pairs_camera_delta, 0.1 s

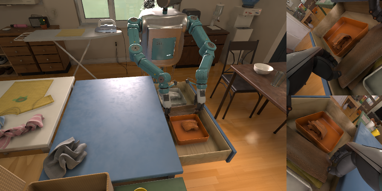R 147 98 1011, -3 62 79, 13 78 -61, 23, tips 15 28 124, 21 66 125, 4 65 125. L 365 73 1045, -3 62 78, -13 -78 61, 23, tips 15 -28 124, 21 -66 125, 4 -66 125. Base. Camera 785, 1 -78 -63

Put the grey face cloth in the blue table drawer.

R: position x=+1 y=-4 z=-8 rotation rx=-0.5 ry=+0.1 rz=-0.1 grip=-1 thumb thumb_x=+0 thumb_y=+0 thumb_z=+0 index index_x=+0 index_y=+0 index_z=+0 middle middle_x=+0 middle_y=+1 middle_z=+0 | L: position x=+0 y=-4 z=-8 rotation rx=-0.3 ry=-0.1 rz=+0.1 thumb thumb_x=+0 thumb_y=+0 thumb_z=+0 index index_x=+0 index_y=+0 index_z=+0 middle middle_x=+0 middle_y=-1 middle_z=+0 | base forward=+0 left=+0 turn_left=+0.0
